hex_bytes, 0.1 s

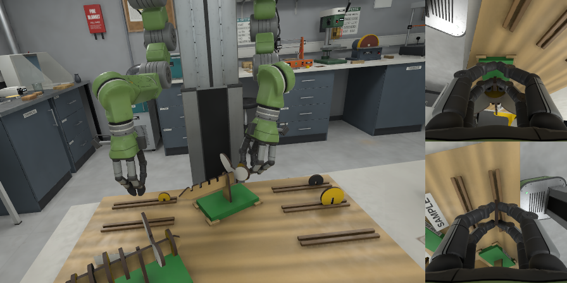R -243 347 572, -1 100 0, 7 0 100, 0, tips 19 -6 146, 18 9 147, -18 8 146, -18 -8 146. L 88 347 598, -26 95 -13, 46 0 -89, 0, tips 18 6 143, 18 -5 143, -18 -10 146, -18 6 146. Base. Camera 442, -3 39 92, 100 8 0

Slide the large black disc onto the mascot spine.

70D7F97938048098ECFFF800800800800800800800800800800800800800800800800800800FFF80083C82D8007AC8498007B384A80084D850800800800
